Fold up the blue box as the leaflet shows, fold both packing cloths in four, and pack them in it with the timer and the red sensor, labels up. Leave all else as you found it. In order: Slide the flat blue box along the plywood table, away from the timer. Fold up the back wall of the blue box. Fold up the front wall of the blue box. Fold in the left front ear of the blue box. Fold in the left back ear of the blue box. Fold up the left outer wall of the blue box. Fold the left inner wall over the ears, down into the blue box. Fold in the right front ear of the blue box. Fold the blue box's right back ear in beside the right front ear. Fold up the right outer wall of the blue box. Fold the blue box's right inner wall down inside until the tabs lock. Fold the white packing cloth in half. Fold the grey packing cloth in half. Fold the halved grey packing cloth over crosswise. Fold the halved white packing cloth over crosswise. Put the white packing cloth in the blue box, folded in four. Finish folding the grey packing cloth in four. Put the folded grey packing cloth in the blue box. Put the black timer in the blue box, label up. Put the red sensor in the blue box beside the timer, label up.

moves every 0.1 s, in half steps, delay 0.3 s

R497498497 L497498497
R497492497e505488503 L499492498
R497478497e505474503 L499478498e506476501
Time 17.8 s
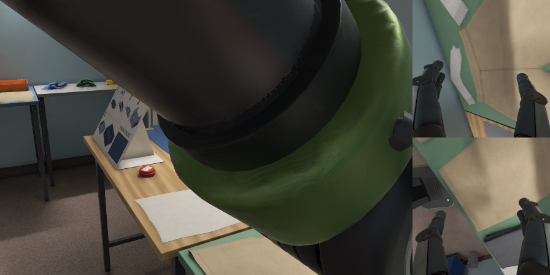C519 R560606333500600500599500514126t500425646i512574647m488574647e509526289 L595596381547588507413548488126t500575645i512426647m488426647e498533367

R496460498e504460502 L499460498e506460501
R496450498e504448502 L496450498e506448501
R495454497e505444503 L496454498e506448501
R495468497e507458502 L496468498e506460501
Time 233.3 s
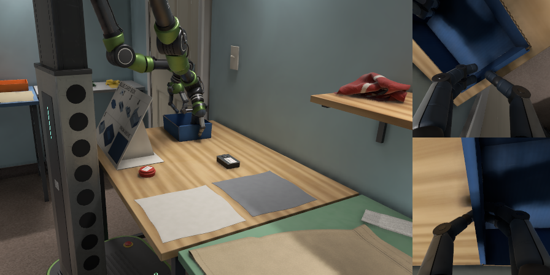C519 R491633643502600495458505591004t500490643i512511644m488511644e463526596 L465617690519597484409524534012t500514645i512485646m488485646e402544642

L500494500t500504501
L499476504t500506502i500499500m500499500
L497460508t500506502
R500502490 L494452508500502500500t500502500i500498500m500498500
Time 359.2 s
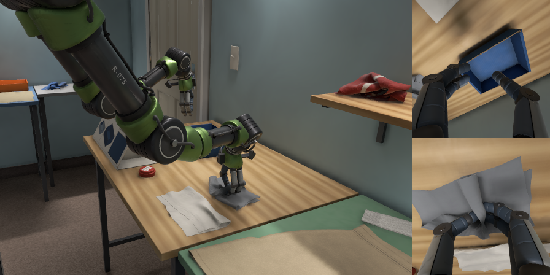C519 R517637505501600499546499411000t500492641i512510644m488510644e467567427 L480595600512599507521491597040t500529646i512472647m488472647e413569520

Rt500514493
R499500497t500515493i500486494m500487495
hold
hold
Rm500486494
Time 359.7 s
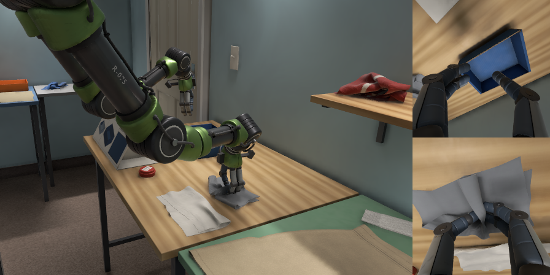C519 R517637505501600499546499411000t500493642i512510645m488510644e467566427 L480595600512599507521491597040t500529646i512472647m488472647e413569520

R498500499
R499500502502500501500
R498498504t500511495i500489496m500490496
Rt500508497i500491497m500492497
Rt500507498i500492498m500493498
Rt500501500i500498499m500498499
R499500497t500492502i500505501m500505501
Rt500490503i500507502m500507502
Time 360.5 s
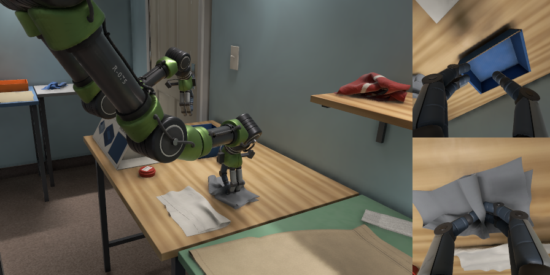C519 R516637506500600500546500411001t500492642i512510645m488510645e467566427 L480595600512599507521491597040t500529646i512472647m488472647e413569520

Rt500490503i500508502m500508502
Rt500493502i500508502m500507502
Rt500492501i500509501m500508501
Rt500492501i500508501m500508501
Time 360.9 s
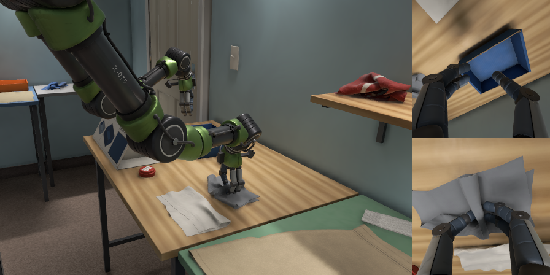C519 R516637506500600500546500411015t500484645i512515646m488516646e467566427 L480595600512599507521491597040t500529646i512472647m488472647e413569520

Rt500493501
hold
Rt500495500i500506500m500506500
hold
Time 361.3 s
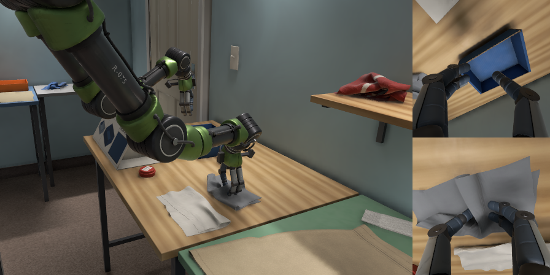C519 R516637506500600500546500411027t500477646i512521647m488521647e467566427 L480595600512599507521491597040t500529646i512472647m488472647e413569520

Rt500494500i500507500m500507500
hold
Rt500493500i500507500m500507500
hold
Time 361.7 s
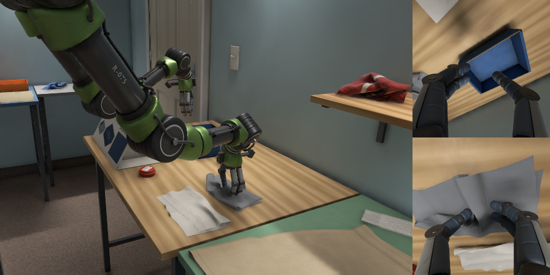C519 R516637506500600500546500411036t500473645i512526646m488526646e467566427 L480595600512599507521491597040t500529646i512472647m488472647e413569520

Rt500493500i500507500m500506500
Rt500497500i500503500m500503500
Rt500506499i500496500m500496500
Rt500516497i500488499m500489499
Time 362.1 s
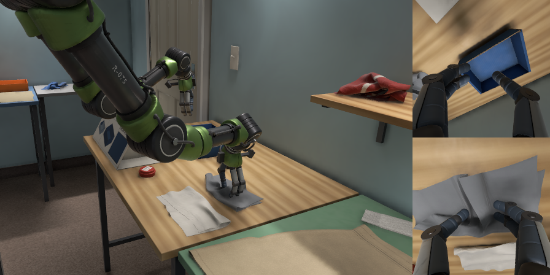C519 R516637506500600500546500411046t500468645i512531646m488531646e467566427 L480595600512599507521491597040t500529646i512472647m488472647e413569520

Rt500523493i500482496m500483496
Rt500519494i500484496m500484496
Rt500509497i500492498m500492498
Rt500494503i500504502m500504502
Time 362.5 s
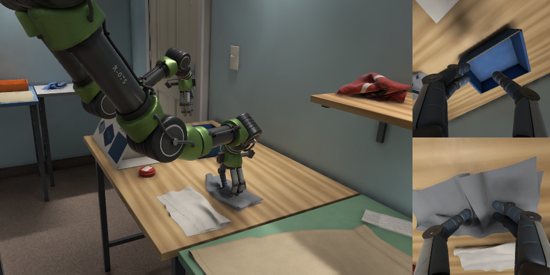C519 R516637506500600500546500411016t500485641i512518644m488519644e467566427 L480595600512599507521491597040t500529646i512472647m488472647e413569520

Rt500481506i500514504m500514504
Rt500479505i500516503m500516503
Rt500486503i500514502m500513502
Rt500492501i500511501m500510501
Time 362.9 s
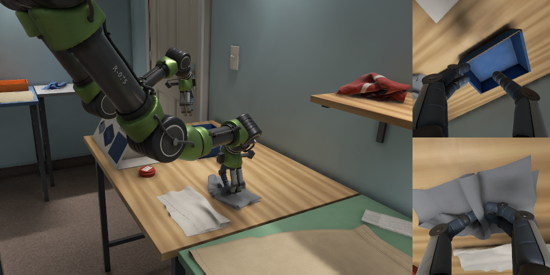C519 R516637506500600500546500411020t500482642i512519645m488519645e467566427 L480595600512599507521491597040t500529646i512472647m488472647e413569520

Rt500495501i500508501m500507501
Ri500507501m500506501
Rt500495501i500508501m500507501
Rt500495501m500507501
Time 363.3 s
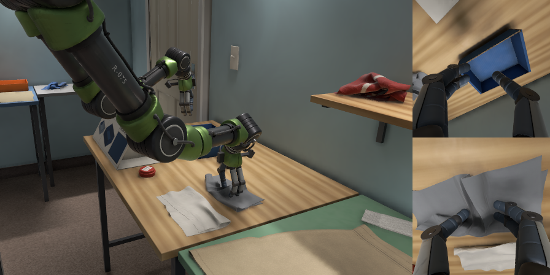C519 R516637506500600500546500411047t500468645i512532646m488531646e467566427 L480595600512599507521491597040t500529646i512472647m488472647e413569520

Rt500493500i500508500m500509500
Rt500494500m500508500
Rt500492500i500507500m500509500
Rt500494500
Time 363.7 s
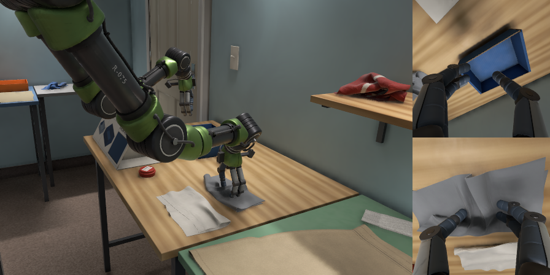C519 R516637506500600500546500411058t500463646i512538647m488537647e467566427 L480595600512599507521491597040t500529646i512472647m488472647e413569520

Rt500493499i500507500m500507500
Ri500505500
Rt500494499i500507500m500507500
Rt500499500i500503500m500503500
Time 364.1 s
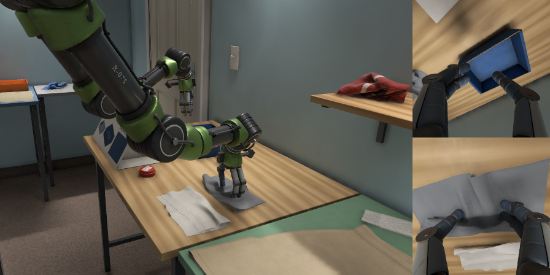C519 R516637506500600500546500411070t500456645i512543646m488543646e467566427 L480595600512599507521491597040t500529646i512472647m488472647e413569520

Rt500507500i500496500m500495500
R499502497502500501500t500515500i500489500m500489500
Rt500521498i500483499m500483499
Ri500485499m500485499
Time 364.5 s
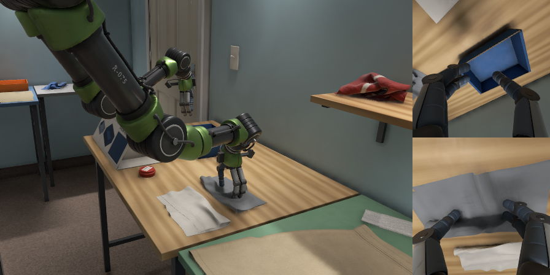C519 R516637506501600500546499411074t500455645i512545646m488545646e467566427 L480595600512599507521491597040t500529646i512472647m488472647e413569520

Rt500508498i500491499m500491499
Rt500494501i500503501m500503501
R497500496t500484502i500512501m500512501
Rt500482502i500514501m500514501
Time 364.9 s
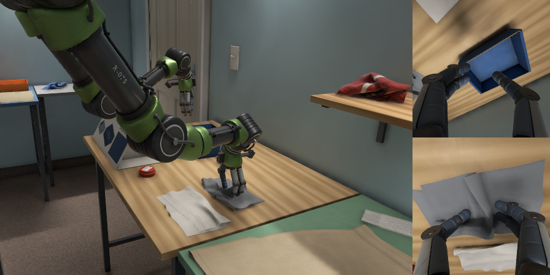C519 R517637506500600500546500411039t500474643i512530645m488530645e467566427 L480595600512599507521491597040t500529646i512472647m488472647e413569520

Ri500513501m500513501
Ri500510500m500511500
Ri500508500m500508500
Rm500506500
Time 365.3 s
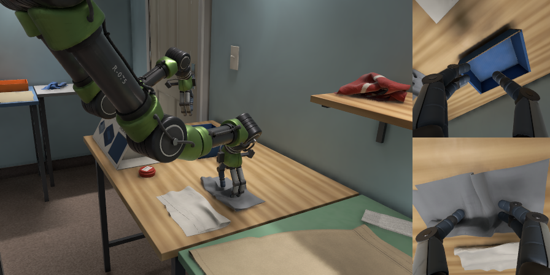C519 R516637506500600500546500411069t500456645i512543647m488542646e467566427 L480595600512599507521491597040t500529646i512472647m488472647e413569520

Rt500497500i500506500m500506500
hold
Rt500495500i500506500m500507500
Rt500497500m500505500
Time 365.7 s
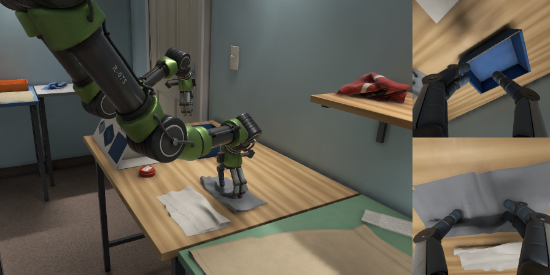C519 R516637506500600500546500411076t500455645i512548646m488548646e467566427 L480595600512599507521491597040t500529646i512472647m488472647e413569520

Rt500496500i500506500m500506500
Rt500497500i500504500
Rt500495500i500505500m500506500
hold
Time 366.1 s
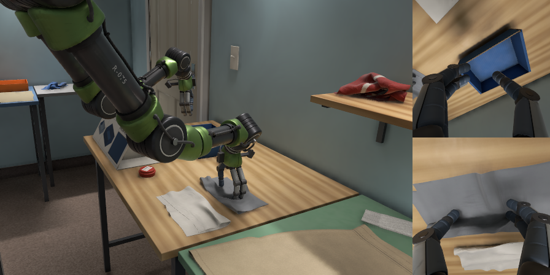C519 R516637506500600500546500411086t500450645i512554646m488553646e467566427 L480595600512599507521491597040t500529646i512472647m488472647e413569520

Rt500495500i500505500m500506500
Rt500497500i500503500m500504500
Rt500496500i500504500m500505500
hold
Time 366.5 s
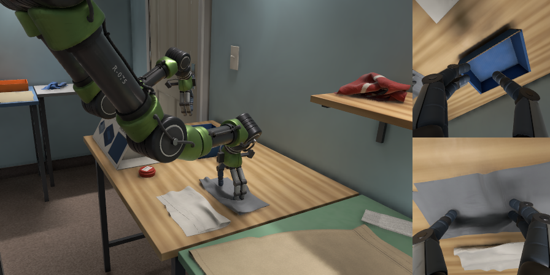C519 R516637506500600500546500411100t500443645i512560646m488560647e467566427 L480595600512599507521491597040t500529646i512472647m488472647e413569520

Ri500502500
Ri500500499m500501500
R499496497t500503500i500498500m500499500
R499490497t500507501i500495501m500495501
R499478497t500515501i500489502m500489502
R499468497t500522499i500482501m500482501
R499464497t500520498i500483500m500483500
R499466497t500490499i500502499m500501498
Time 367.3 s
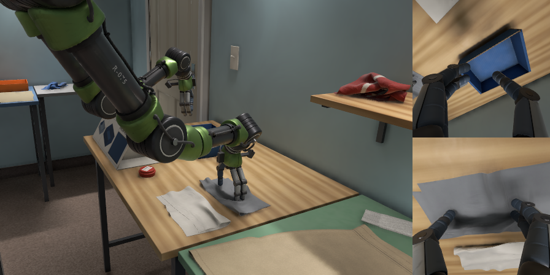C519 R516636506500600500546500411095t500447646i512558647m488559647e467566427 L480595600512599506521491597040t500529646i512472647m488472647e413569520

R499474497
hold
Rm500504500
hold
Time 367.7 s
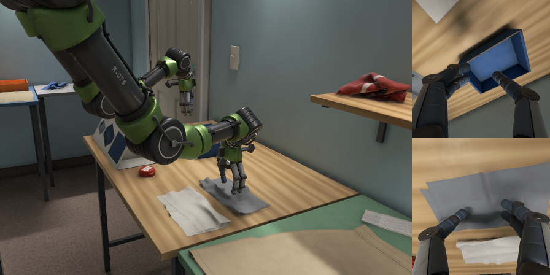C519 R516631506500600500546500411072t500457646i512547647m488546647e466567426 L480595600512599507521491597040t500529646i512472647m488472647e413569520

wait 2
R499502493500498500500t500501500
R501506489t500506500i500496500m500496500
R500508487498496499500t500504500i500497500m500497500
R500510487498496499500t500505500i500495500m500495500
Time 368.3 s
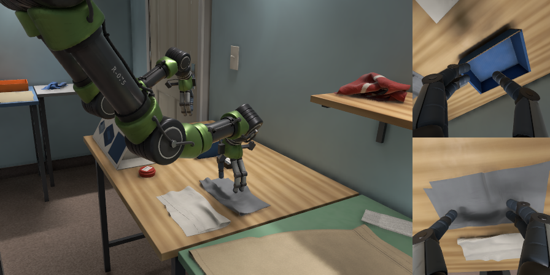C519 R516630506500600500546500411088t500447645i512552647m488553647e466567426 L480595600512599507521491597040t500529646i512472647m488472647e413569520

R501510485498494499500i500495500m500495500
R501510485t500505500i500495500m500495500
R503508486500494500500i500495500m500495500
R501508485t500506500
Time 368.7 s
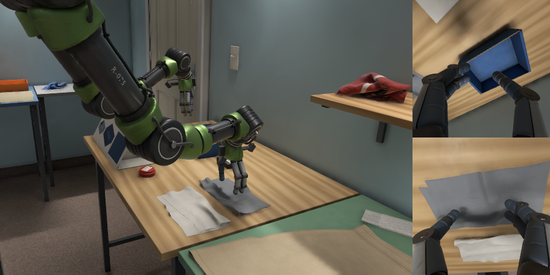C519 R517632504500600499548499413078t500453645i512547647m488548647e466567426 L480595600512599507521491597040t500529646i512472647m488472647e413569520

R501510485498496499500t500514499i500490500m500490500
R500510487498496499500t500502500i500499500m500499500
R500508491t500509499i500491499m500491499
R499506493t500495501i500501500m500501500
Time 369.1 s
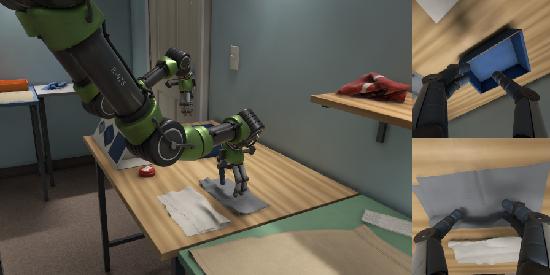C519 R517634502501600499551499414063t500461645i512541647m488541647e466568425 L480595600512599507521491597040t500529646i512472647m488472647e413569520

R499506497m500501500
R499508497
R499510497t500498500
R499510497
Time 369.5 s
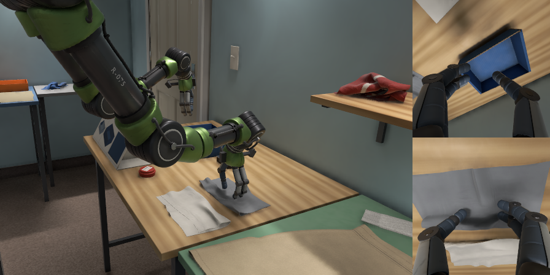C519 R517635501501600498552498415057t500463645i512537646m488538646e467568424 L480595600512599507521491597040t500529646i512472647m488472647e413569520

R499510497
R499508497
hold
R499506497
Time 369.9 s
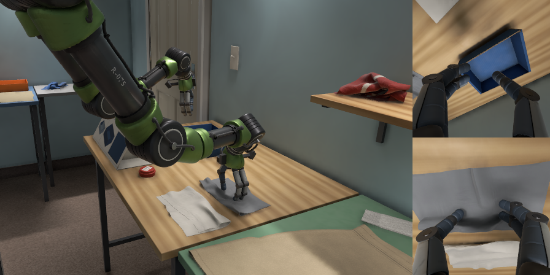C519 R517637501501600499552498415063t500460646i512540647m488539646e467567425 L480595600512599507521491597040t500529646i512472647m488472647e413569520

R498506499t500506500i500495500m500495500
Rt500513498i500490499m500490499
R496506500t500522495i500483497m500483497
R496506500t500526493i500479496m500480496
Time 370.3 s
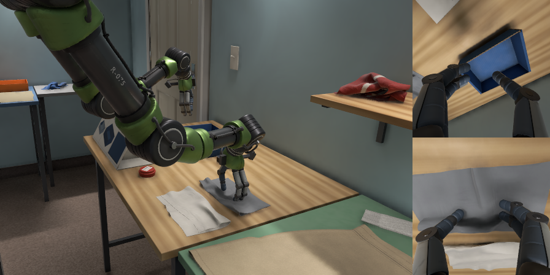C519 R517637501501600499552499415063t500460645i512540647m488540646e467567425 L480594600512599507521491597040t500529646i512472647m488472647e413569520

R494504503t500518495m500484497
R494500503t500508499i500491499m500491499
R494498503t500497502i500499501m500500501
R494498503t500489505i500506503m500507503
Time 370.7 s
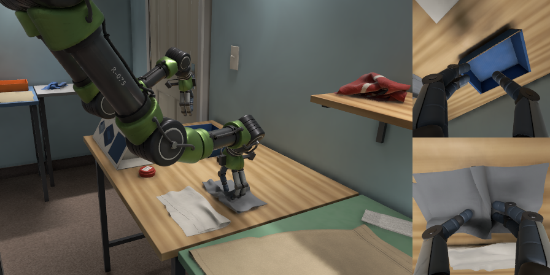C519 R517638502501600498552498415020t500484640i512522644m488521643e467567425 L480595600512599507521491597040t500529646i512472647m488472647e413569520

R495500504t500485505i500510503m500510503
R495500504t500490504i500507503m500507503
R496502503i500506502m500506502
R495504502t500500501i500500501m500500501
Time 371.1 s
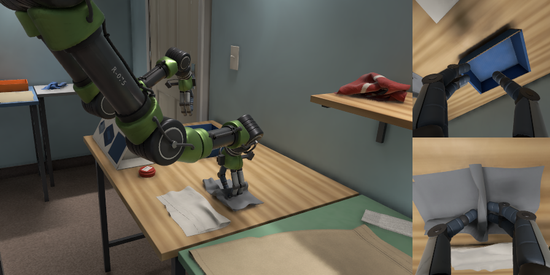C519 R516638503501600498552498415022t500481643i512520644m488520644e467567426 L480595600512599507521491597040t500529646i512472647m488472647e413569520

R495504502t500505499i500496499m500496499
R495506502t500513496i500489497m500489497
R494504503t500520492i500483495m500483495
R494502503t500519492i500483495m500483495
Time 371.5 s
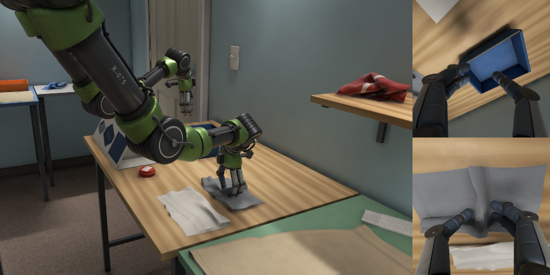C519 R516637504501600498552498415031t500476645i512524646m488525646e467567426 L480595600512599507521491597040t500529646i512472647m488472647e413569520

R494500503t500514494i500487496m500487496
R494498503t500509497i500490498m500491498
R495498504
R495498504t500510496m500490497
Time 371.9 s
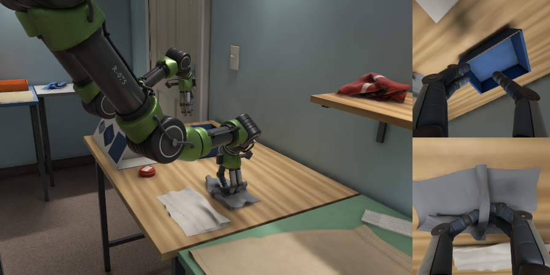C519 R515638505501600498552498415000t500493639i512510642m488510642e467566427 L480595600512599507521491597040t500529646i512472647m488472647e413569520

R495500504t500512495i500489496m500488496
R495500504t500513494
R495500504i500488495m500488495
R495500502m500487495
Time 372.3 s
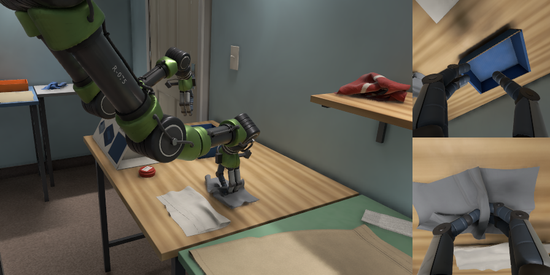C519 R514638506501600498552498415000t500493640i512509644m488510644e467566428 L480595600512599507521491597040t500529646i512472647m488472647e413569520

R495500502t500514494
R495498502
R496498503
R497500501t500514493i500487495m500486494
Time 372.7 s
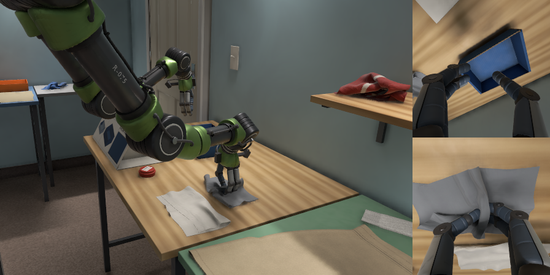C519 R514638507501600498552498415000t500493641i512509644m488510644e466566428 L480595600512599507521491597040t500529646i512472647m488472647e413569520

hold
hold
Rt500515493i500486494
hold
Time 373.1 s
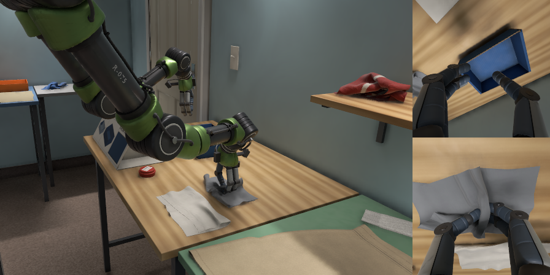C519 R513637507501600498552498415000t500493642i512510645m488510645e466566428 L480595600512599507521491597040t500529646i512472647m488472647e413569520

Rm500485494
hold
Rt500515492
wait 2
R498484499
R500468500502502501500
R499454502504504500500
R500450504504506502500
R497450505
R498450508
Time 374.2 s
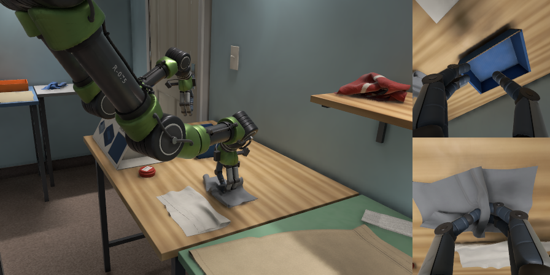C519 R513635508501600499552498414000t500493642i512510645m488510645e466566428 L480595600512599506521491597040t500529646i512472647m488472647e413569520

R496452512
R495456513
R496468512
R497482505
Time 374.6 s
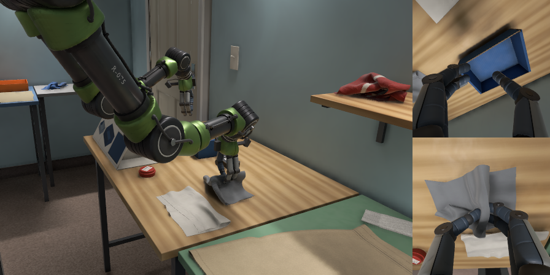C519 R513626509500600500549500413000t500493642i512510645m488510645e466566428 L480595600512599507521491597040t500529646i512472647m488472647e413569520

hold
hold
hold
hold
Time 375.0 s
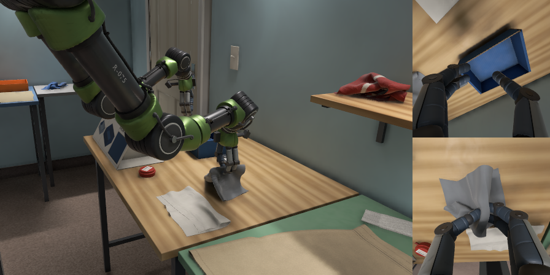C519 R513622511500600500549500413000t500493642i512510645m488510645e466566429 L480595600512599506521491597040t500529646i512472647m488472647e413569520

hold
R500498496
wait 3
R496484507
R494470515
R492458523
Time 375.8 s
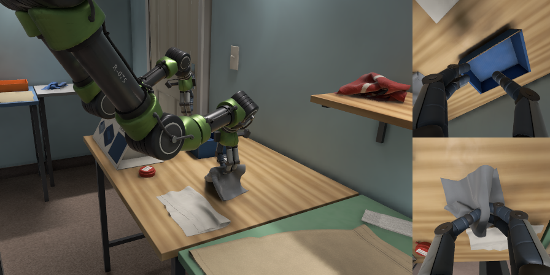C519 R513621511500600500549500413000t500493642i512510645m488510645e466566429 L480595600512599507521491597040t500529646i512472647m488472647e413569520

R491458525
R490460527
R489462528500502500500
R488464530
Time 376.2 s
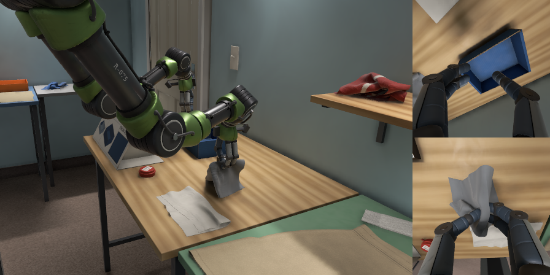C519 R512616514500600500549500413000t500493642i512510645m488510645e466564431 L480595600512599507521491597040t500529646i512472647m488472647e413569520

R489466533500504500500
R488466535
R487468536503504499500
R486472538
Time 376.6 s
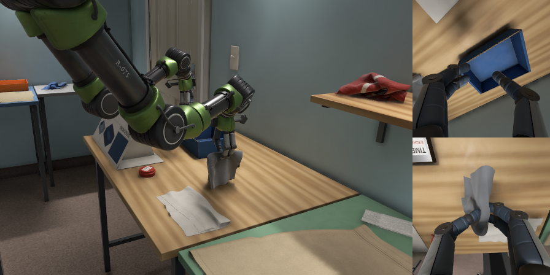C519 R510609521500600500548500412000t500493642i512510645m488510645e467561435 L480595600512599507521491597040t500529646i512472647m488472647e413569520

R487476541
R485482540500502500500
R484490542
R485492540
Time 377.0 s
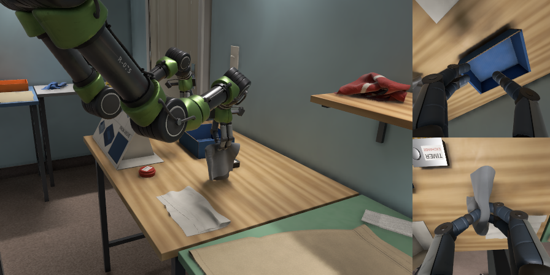C519 R508606527500600500547500412000t500493642i512510645m488510645e467558440 L480595600512599507521491597040t500529646i512472647m488472647e413569520

R484494542
R480494541
R482494542
R479496543i500485494
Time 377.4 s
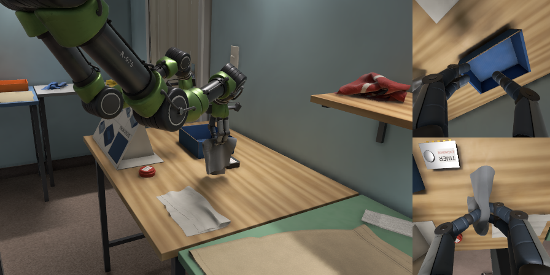C519 R506604534500600500546500411000t500493642i512510645m488510645e468553445 L480595600512599507521491597040t500529646i512472647m488472647e413569520

R480496541
R485496528
hold
Rm500484493
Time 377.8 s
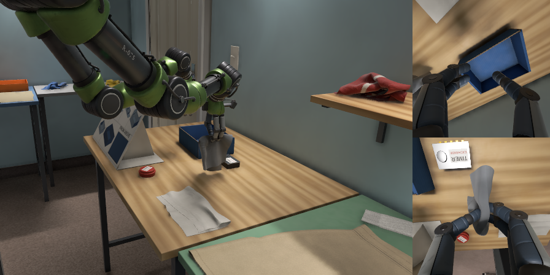C519 R503604542500600500546500411000t500493642i512509645m488510645e467548451 L480595600512599507521491597040t500529646i512472647m488472647e413569520

R499498497
Rt500516492
hold
Ri500485493
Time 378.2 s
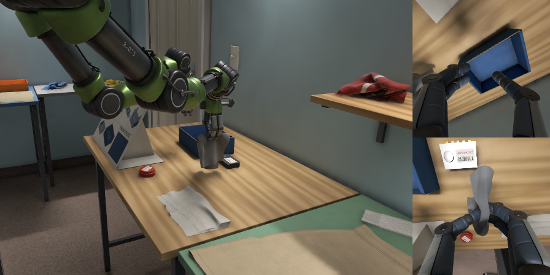C519 R502604544500600500546500411000t500493642i512509645m488510645e467546452 L480595600512599507521491597040t500529646i512472647m488472647e413569520

hold
hold
hold
hold
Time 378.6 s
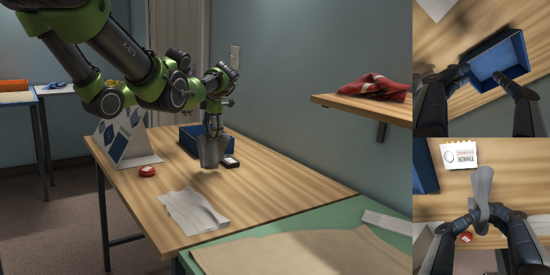C519 R502604544500600500546500411000t500493642i512509645m488510645e467546453 L480595600512599506521491597040t500529646i512472647m488472647e413569520

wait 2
R505506487504500502500
R510516478505500503500
R513522471507500504500
R514524469509500505500
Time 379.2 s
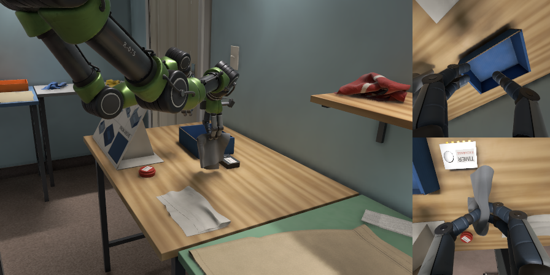C519 R502604544500600500546500411000t500493642i512509645m488510645e467546452 L480595600512599506521491597040t500529646i512472647m488472647e413569520

R514524466509500505500
R514526466509500505500
R513526468509500505500
R514526469509500505500
